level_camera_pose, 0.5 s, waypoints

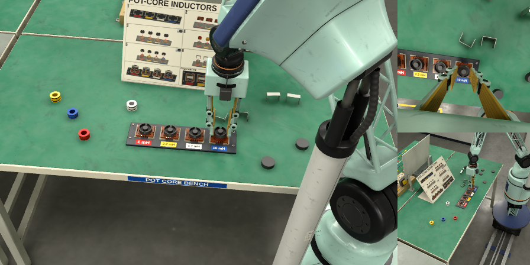R 115 1006 971, 0 100 0, 100 0 -7, 40. Base. Camera 1065, 3 73 68, 100 -5 0
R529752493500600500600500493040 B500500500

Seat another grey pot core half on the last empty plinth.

R529754493501600500600499493027
